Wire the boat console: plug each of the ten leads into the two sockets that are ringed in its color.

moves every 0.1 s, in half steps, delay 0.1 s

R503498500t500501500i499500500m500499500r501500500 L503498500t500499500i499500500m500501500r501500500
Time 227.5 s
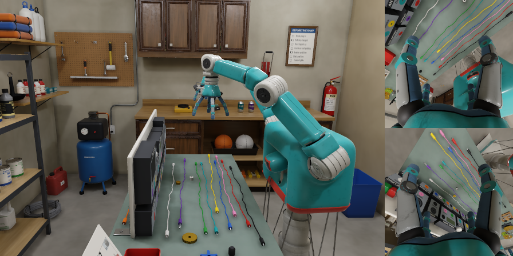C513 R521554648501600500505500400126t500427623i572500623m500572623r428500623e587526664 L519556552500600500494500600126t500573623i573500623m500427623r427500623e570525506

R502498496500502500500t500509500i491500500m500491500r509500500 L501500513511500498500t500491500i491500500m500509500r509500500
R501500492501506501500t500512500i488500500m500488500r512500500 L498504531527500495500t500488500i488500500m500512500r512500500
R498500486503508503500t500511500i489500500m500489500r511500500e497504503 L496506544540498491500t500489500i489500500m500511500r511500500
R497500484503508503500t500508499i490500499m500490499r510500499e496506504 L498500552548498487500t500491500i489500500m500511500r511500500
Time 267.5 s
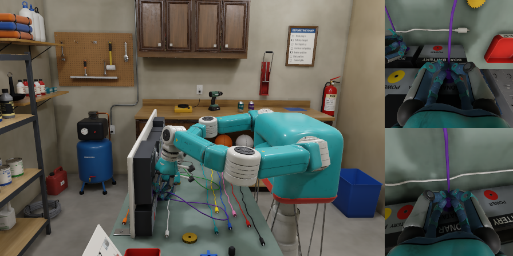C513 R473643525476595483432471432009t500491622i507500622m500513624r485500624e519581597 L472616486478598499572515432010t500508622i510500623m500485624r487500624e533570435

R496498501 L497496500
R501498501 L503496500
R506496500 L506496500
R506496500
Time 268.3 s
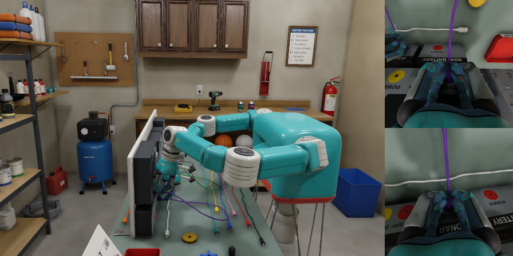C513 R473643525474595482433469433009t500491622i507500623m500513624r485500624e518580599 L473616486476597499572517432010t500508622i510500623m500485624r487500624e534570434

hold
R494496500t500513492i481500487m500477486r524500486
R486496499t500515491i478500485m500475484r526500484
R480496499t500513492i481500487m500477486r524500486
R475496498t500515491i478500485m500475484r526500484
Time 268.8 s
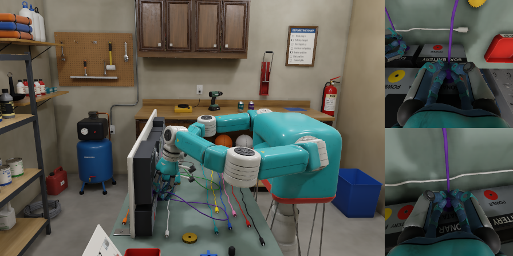C513 R473643525475595483433470433008t500491622i507500622m500513624r485500624e518580598 L473616486476597499572517432010t500508621i509500622m500485624r486500624e534570434

R473496500t500516489i476500482m500473481r529500481
R476498500
R487498501
R499498501
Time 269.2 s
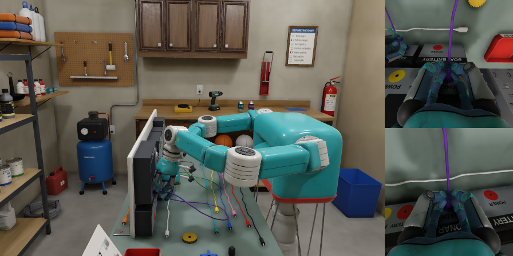C513 R473643525476596483432471432008t500491622i507500622m500513624r485500624e519580597 L473616486476597499572517432010t500508621i509500622m500485624r486500624e534570434

R500498500
hold
hold
R500496500t500514491i480500485m500476483r526500483 Lt500488492i478500485m500524484r525500483
R503496500t500503497i493500494m500488492r514500492 L501496501t500498497i491500493m500513492r513500491
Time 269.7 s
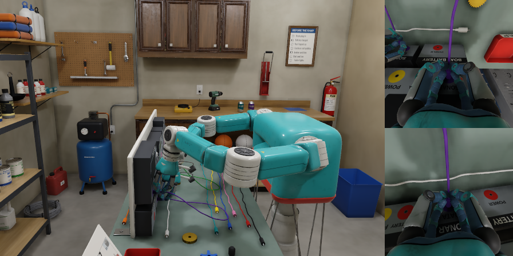C513 R473643525475595482433470433008t500491622i507500622m500513624r485500624e518580598 L473616486476597499572517432010t500508621i509500622m500485624r486500624e534570434

Rt500491500i509500500m500503498r499500498 Lt500510501i507500499m500498498r497500498
Rt500486501i515500501m500509499r493500499 L501496501500500500500t500514502i513500501m500493500r492500500
Rt500486501i516500501m500510500r492500499 Lt500514502i514500501m500492500r491500500
Rm500509501r492500500 Lt500508501i510500501m500492500r491500500
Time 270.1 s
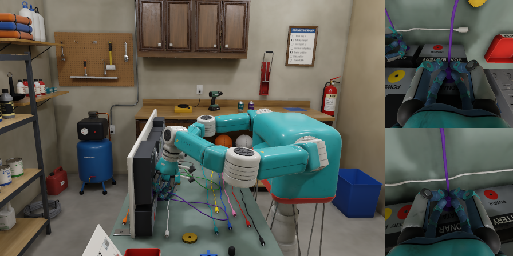C513 R473643525474595482433469433017t500485622i512500622m500515622r483500623e518580599 L473616486477597499572517432018t500515622i514500622m500484622r484500623e534570434

R501494501t500497501i505500501m500504501r496500501 L503496500t500502500i504500500m500497500r496500500
R504488502m500501500r499500500 L504492499r499500500
R511480503t500501500m500499500r501500500 L507486499
R522474504500502500500t500501500i499500500 L507484499r501500500
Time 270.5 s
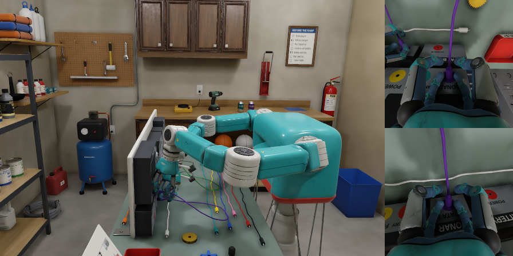C513 R473642525474595482433469433033t500477623i523500623m500523623r477500623e518579599 L473615486477597499572517432032t500523623i523500623m500477623r477500623e534570434

R544470507500504500500 L508482501
R563472508500508500500 L514478501500498500500
R577476520500514500500e495470534 L525478502500494500500
R580480539501518499500 L538480501500490500500
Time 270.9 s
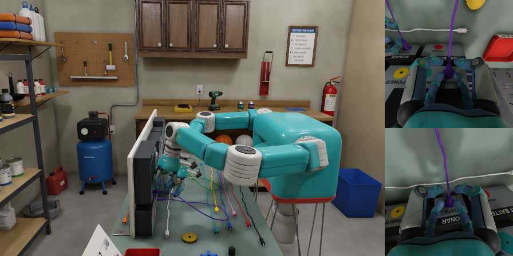C513 R482637527474595483431469435031t500478623i523500623m500522623r478500623e517576604 L475612486476597499572517433031t500522623i523500623m500478623r477500623e535568433

R565486568502522496500 L551484500500484500500
R550492589502528496500 L559486504501480499500
R536496607502530496500 L561490505501478499500e515488481
R530496615502530496500 L559496506500476500500e511488488
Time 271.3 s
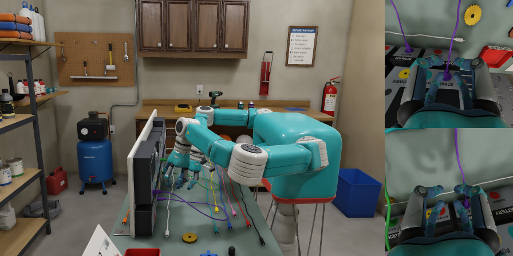C513 R496634541473596489420471447031t500478623i522500623m500522623r478500623e517571618 L485609487477597497579517441031t500522623i523500623m500478623r478500623e537566429

R528496616502532496500 L553504512499474499500e503492497
R528498616502532496500 L543512518501472499500e495500507
R526498616502530496500 L536518522501470499500e489510512
R526496616502530496500 L533522525501468499500
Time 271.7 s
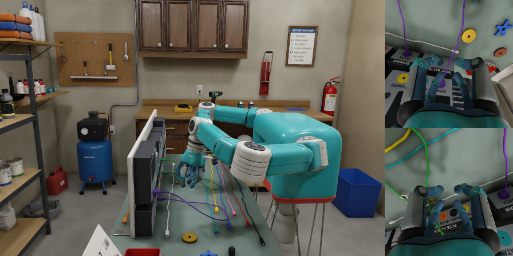C513 R503634567474596496409474468031t500478623i522500623m500522623r478500623e521569640 L496610489478597493589517458031t500522623i523500623m500478623r478500623e538564428

R528496616502532496500 L531522526501468499500
R528498616502532496500e560486589 L530522524500468500500
R526498616502530496500e569478583 L530522524500468500500
R526496616502530496500 L530524524501468499500
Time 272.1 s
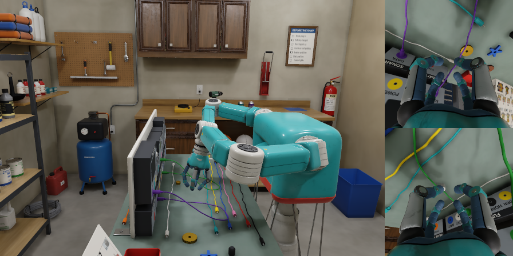C513 R508634593477597503403477491031t500478623i522500623m500522623r478500623e533566661 L503615495481597488597517481031t500522623i523500623m500478623r478500623e535567433

R528496619502532496500 L531524523501468499500
R527496618502532496500 L530522524501468499500
R528496619503532495500 L531522526501466499500
R528498619503532495500 L531522526500466500500
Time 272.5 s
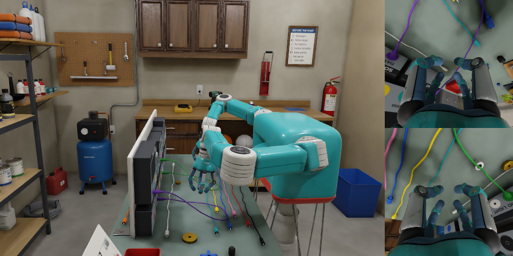C513 R514634619481598509403480514031t500478623i522500623m500522623r478500623e552562678 L509621500485598484599516506031t500522623i523500623m500478623r478500623e532571438

R527498618503530497500 L530524524500468500500e487500525
R527496618503530497500 L530524524501468499500e489488526
R528496619502532496500 L531522523501468499500e488498529
R528498619502532496500 L531524523501468499500
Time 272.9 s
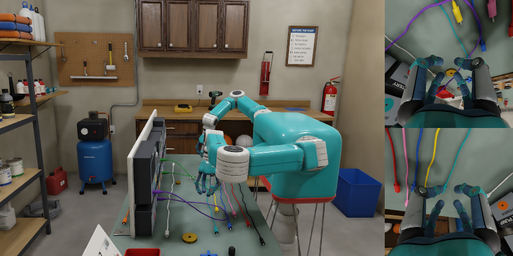C513 R519634645487598515408482536031t500478623i522500623m500522623r478500623e573557687 L515626506490598481594516530031t500522623i523500623m500478623r478500623e529571444

R528498616502530496500 L528524523501468499500
R527498612502530496500 L527524521500468500500
R525504606502530496500 L527526521500468500500
R521512596503526497500 L526526523501468499500
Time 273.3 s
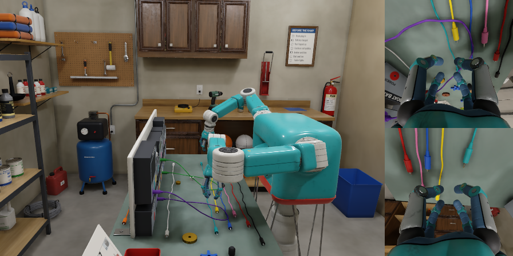C513 R525634671494598518419485557031t500478623i522500623m500522623r478500623e589554689 L522632511495598480584515552031t500522623i523500623m500478623r478500623e526575449

R518520578503522497500 L524524521501472499500
R515520559501518499500 L522520515500476500500
R509516537501512499500 L515512511500482500500
R506510522 L508506506500490500500
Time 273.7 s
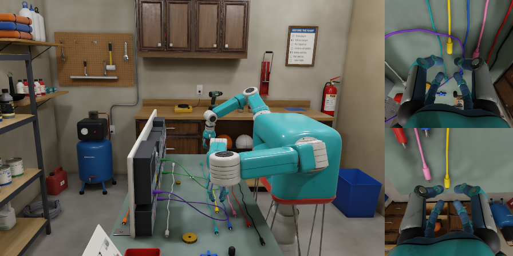C513 R529638689499598520430485570031t500478623i522500623m500522623r478500623e593553689 L527638515500598480571515569031t500522623i523500623m500478623r478500623e525580454

R502502509500502500500 L505502503
R503498503 L503500500500498500500
L501498501
hold
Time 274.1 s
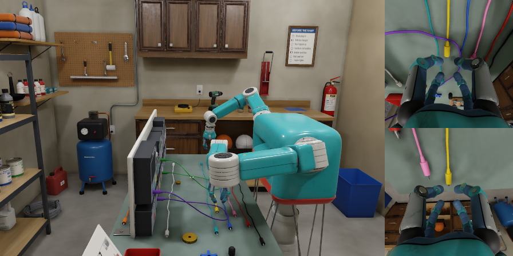C513 R529640692500598520432486572031t500478623i522500623m500522623r478500623e593553689 L528639516501598479567515573031t500522623i523500623m500478623r478500623e525581455

R500498500 L500496500
hold
hold
hold
R500502494 L500508500501504501500
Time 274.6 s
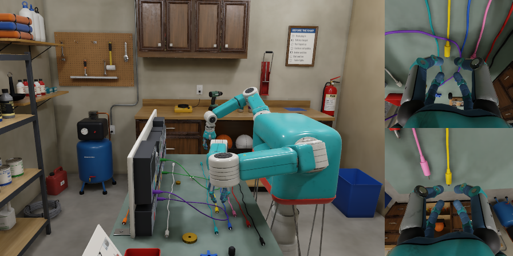C513 R529640692500598520432486572031t500478623i522500623m500522623r478500623e593553689 L528639516501598479567515573031t500522623i523500623m500478623r478500623e525581455

R501506489 L499520499503506500500
R500514482500498500500 L496534496501506499500
R500522476 L496546496500508500500
R501526477500498500500 L499542499
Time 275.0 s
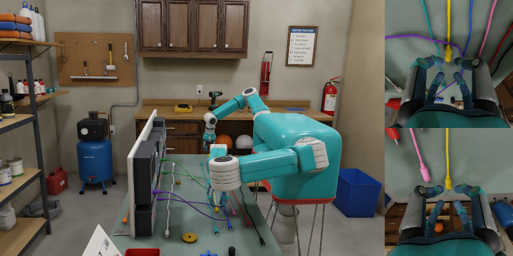C513 R529642689500598520431486571031t500478623i522500623m500522623r478500623e591554689 L527645516500598480570514570031t500522623i523500623m500478623r478500623e525584454

R501528480 L500528503
R501528486500498500500 L501514507
R500524494 L502504514
R501520499e484502500 L501500523
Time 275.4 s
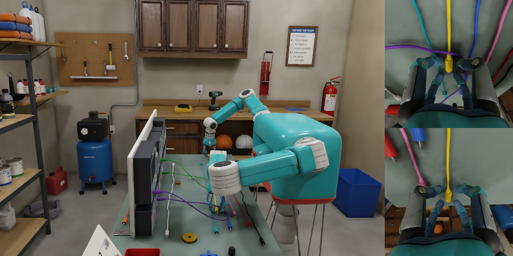C513 R529649685500598520430486570031t500478623i522500623m500522623r478500623e588556690 L527651517500598480571514569031t500522623i523500623m500478623r478500623e525588455

R500514500 L501500528
R500506500 L501500523
R503504500 L502500511
L501500507t500502501i500500501
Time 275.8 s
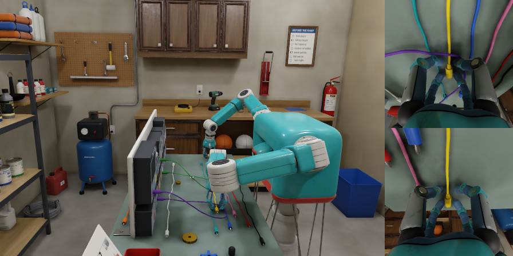C513 R529651685500598520430486570030t500478623i522500623m500522623r478500623e586557690 L527652521500598480571514569030t500521622i522500622m500478623r478500623e525588460

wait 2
Lt500503502
Rt500498501 Lt500504502i502500501
hold
Li502500501
Lt500505502
Rt500502501i497500500m500496500r504500500 Lt500499501i497500501m500504500r504500500
Rt500504500i496500500m500495500 Lt500497500i496500500
R503500503i496500500r505500500 L501500499t500496500i495500500m500504500r505500500
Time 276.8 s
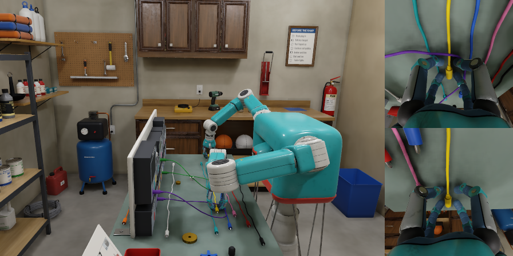C513 R529652685500598520430486570029t500479623i522500623m500522623r478500623e586557690 L527651522500598481571514569029t500520623i521500623m500478623r478500623e524588461

R503500503t500505500i495500500m500495500r505500500 Lt500495500i495500500m500505500r505500500
Ri496500500m500495500r505500500 Li495500500r505500500
R503500500t500504500i496500500m500495500r505500500 Lt500496500i495500500m500505500r505500500
Rt500504500i495500500m500499500r501500500 Lt500496500i495500500m500501500r505500500
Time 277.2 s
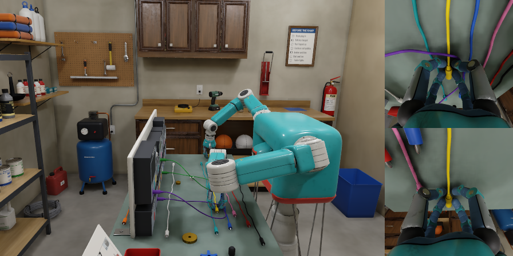C513 R529652685500598520430486570018t500485623i517500623m500516623r483500623e586557690 L527652522500598481571514569019t500515623i515500623m500483623r483500623e524588461

R501502501t500504500 L501500499t500496500i495500500r500500499
Rt500504500i495500500r500500499 L500502500t500496501i499500500m500499500
Ri495500500 Lt500499500i499500499m500501499r502500499
Rt500499500i495500500 L501502499t500494497i489500495m500512495r513500495
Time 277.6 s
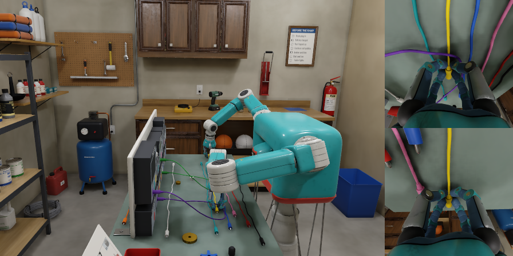C513 R529652685500598520430486570014t500489623i512500623m500516624r484500623e586557690 L527652522499598481571514569015t500511623i512500624m500483624r484500623e524588461

Rt500504498i494500497m500492497r507500497 Lt500488492i479500488m500522489r523500489
Rt500511494i485500491m500482491r517500492 Lt500483489i473500482m500527484r528500483
R501496499t500517490i477500483m500474484r526500485 L500498500m500526484
R500486494t500517489i476500482m500474483r526500484 L499494501
